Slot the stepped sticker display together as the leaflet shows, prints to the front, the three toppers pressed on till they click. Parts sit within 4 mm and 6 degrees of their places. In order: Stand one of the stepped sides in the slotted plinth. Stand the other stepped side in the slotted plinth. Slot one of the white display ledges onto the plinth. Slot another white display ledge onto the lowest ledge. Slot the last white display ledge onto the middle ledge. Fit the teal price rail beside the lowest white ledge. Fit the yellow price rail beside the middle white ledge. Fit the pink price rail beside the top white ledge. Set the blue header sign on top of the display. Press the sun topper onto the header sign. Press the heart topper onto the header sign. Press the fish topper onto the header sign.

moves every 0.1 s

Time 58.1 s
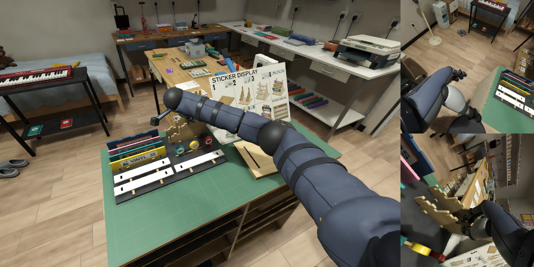C541 R491612404549584523458500591003t515537625i524555626m506555626r490540566l479539559e549576334 L394553280547577542588464469096t515512623i521394624m504394625r487393622l472396602e367550189 E480541

Rt501513495i499496498m500496497r500500497l500500497
Rt501514494i499494497m500494496
Rt501513495i498493498r500500497l501500497
Rm499493497r500500497l501501498
Rl501501498
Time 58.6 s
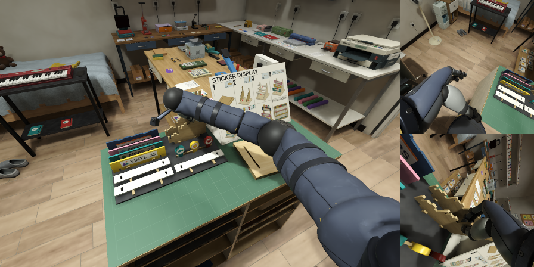C541 R491612404549584523458500591001t515539624i523556625m506556625r490540562l479540555e549577334 L393553280547578542588464469096t515512623i521394624m504394625r487393622l472396602e367550188 E480541

Rr500500497l500500498
hold
R500494500r500501497l500500498
R500482500
R501467498e503482504
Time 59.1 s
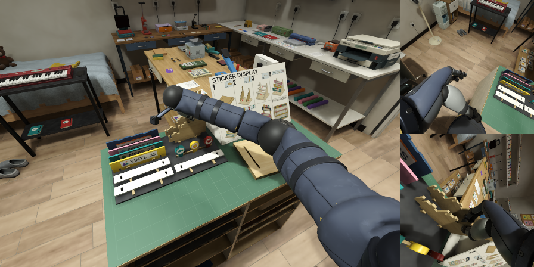C541 R491609404549584523458500591001t515539624i523556625m506555625r490541558l479540553e549575334 L394553280547578542588464469096t515512623i521394624m504394625r487393622l472396602e367550188 E480541

R502455494500498500500t501512496r500501498l500501499
R507454484500494499500
R514464470500489499500
R521479459499484499500
